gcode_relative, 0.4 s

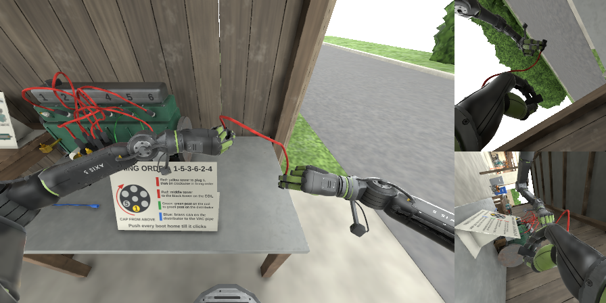R 410 -188 279, 60 59 -55, -25 78 57, 13, tips 15 32 124, 24 59 125, 6 61 125, -10 43 56, -22 42 51. L 496 6 407, 83 -55 -9, 56 83 7, 12, tips 16 -34 124, 24 -61 125, 7 -62 126, -10 -42 57, -22 -42 52. Base. Head 0 41. Camera 106 -1 678, 75 0 -66, 0 -100 0

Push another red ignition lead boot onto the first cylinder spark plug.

T1 G91 G1 X35.8 Y40.8 Z38.8 A-9.7 B-13.1 C0.2 S0.1
T2 G91 G1 X-10.7 Y62.3 Z22.9 A0.7 B-15.2 C0.4 S0.0
T2 M100 (index) 0.3 -0.5 0.9
T2 M100 (little) 0.7 0.0 -1.0
